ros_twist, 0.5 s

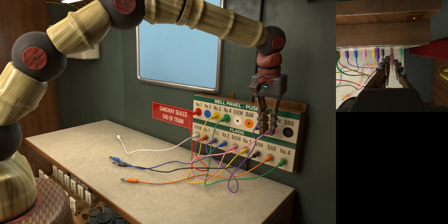R 802 -132 225, 19 7 -98, 33 -94 0, 14. Base. Camera 156 -710 486, 43 87 -25, 90 -44 1

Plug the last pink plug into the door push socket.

twist: {linear: {x: 0.024, y: 0.008, z: 0.003}, angular: {x: 0.00, y: 0.00, z: 0.00}}
gripper: {position: 0.000}
cmd_vel: {linear: {x: 0.000, y: 0.000}, angular: {z: 0.000}}
